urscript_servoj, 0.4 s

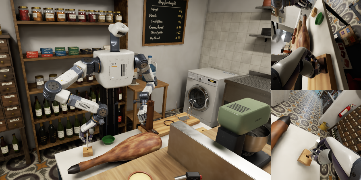R joints 68 55 -106 117 -123 103 -7, 370 -332 104, 0 0 -100, -23 -97 0, 8, tips 17 37 125, 23 60 124, 3 60 125, -12 70 122, -28 72 109. L joints -31 39 -29 135 0 -46 -18, 286 150 66, 37 20 -91, -49 87 0, 14, tips 15 -25 125, 15 -65 125, 6 -44 71, -9 -40 63, -21 -39 57. Torso joints 818. Base. Camera 1429 -593 841, -82 46 -34, 49 87 3
servoj([1.1835, 0.9646, -1.8528, 2.0447, -2.1552, 1.8039, -0.1144]) # right
rq_move(234) # right
set_thumb([0.017, 0.037, 0.125]) # right
set_index([0.023, 0.060, 0.124]) # right
set_middle([0.003, 0.060, 0.125]) # right
set_ring([-0.012, 0.070, 0.122]) # right
set_little([-0.028, 0.072, 0.109]) # right
servoj([-0.5397, 0.6865, -0.5030, 2.3585, -0.0013, -0.8011, -0.3202]) # left
rq_move(218) # left
set_thumb([0.015, -0.025, 0.125]) # left
set_index([0.015, -0.065, 0.125]) # left
set_middle([0.006, -0.044, 0.071]) # left
set_ring([-0.009, -0.040, 0.063]) # left
set_little([-0.021, -0.039, 0.057]) # left
set_torso([0.818])
set_base([0.000, 0.000, 0.0000])

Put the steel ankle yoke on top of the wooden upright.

rq_move(255) # right
set_thumb([0.020, 0.066, 0.112]) # right
set_index([0.021, 0.046, 0.118]) # right
set_middle([0.004, 0.048, 0.120]) # right
servoj([-0.3677, 0.9352, -0.6327, 2.3299, 0.2871, -0.6618, -0.4823]) # left
rq_move(228) # left
set_thumb([0.015, -0.029, 0.124]) # left
set_index([0.016, -0.065, 0.124]) # left
set_middle([0.007, -0.044, 0.073]) # left
set_ring([-0.010, -0.040, 0.066]) # left
set_little([-0.021, -0.039, 0.059]) # left
